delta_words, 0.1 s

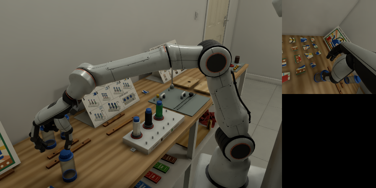R -319 537 662, -1 100 0, -100 -1 -1, 65, tips 21 23 176, 34 110 178, 9 110 178, -14 57 94, -31 56 84. Base. Camera 1517, 0 44 90, 100 0 0

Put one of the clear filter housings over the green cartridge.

R right 14 down 12 away 28 tipaway 0 open 1t500500500i500500500m500500500r500500500l500500500 B500500500
